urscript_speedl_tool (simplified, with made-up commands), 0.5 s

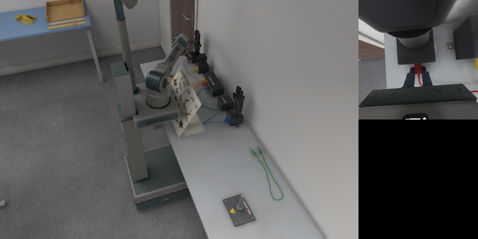R 57 1425 2108, 33 93 14, 31 3 -95, 17. Base. Camera 1465, -1 72 69, 100 2 0

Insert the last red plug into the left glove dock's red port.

speedl(in_tool([-0.001, -0.001, 0.000, 0.00, 0.00, -0.01]), a=5)
rq_move(177)
set_base([0.000, 0.000, 0.000])
